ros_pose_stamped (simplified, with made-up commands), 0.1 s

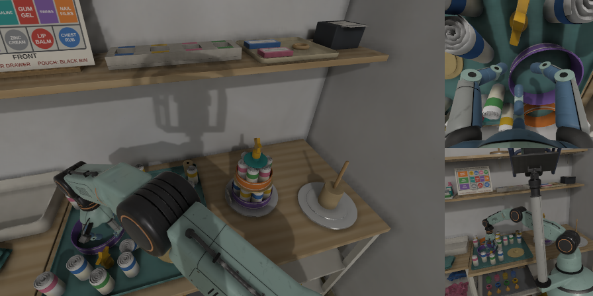R 539 394 75, 1 0 -100, 70 71 1, 46, tips 0 -31 147, 27 15 147, -27 15 147. Base. Camera 52 178 730, 72 -29 -63, -37 -93 0
pose: {position: {x: 0.5387, y: 0.3941, z: 0.0750}, orientation: {x: 0.380, y: 0.925, z: 0.003, w: 0.002}}
gripper: {position: 0.0456}
thumb: {thumb_x: 0.0000, thumb_y: -0.0308, thumb_z: 0.1469}
index: {index_x: 0.0267, index_y: 0.0154, index_z: 0.1467}
middle: {middle_x: -0.0267, middle_y: 0.0154, middle_z: 0.1467}
base: {forward: 0.0000, left: 0.0000, turn_left: 0.000}

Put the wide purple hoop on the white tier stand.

pose: {position: {x: 0.5392, y: 0.3926, z: 0.0741}, orientation: {x: 0.380, y: 0.925, z: 0.003, w: 0.002}}
gripper: {position: 0.0429}
thumb: {thumb_x: 0.0000, thumb_y: -0.0279, thumb_z: 0.1469}
index: {index_x: 0.0242, index_y: 0.0140, index_z: 0.1468}
middle: {middle_x: -0.0242, middle_y: 0.0140, middle_z: 0.1468}
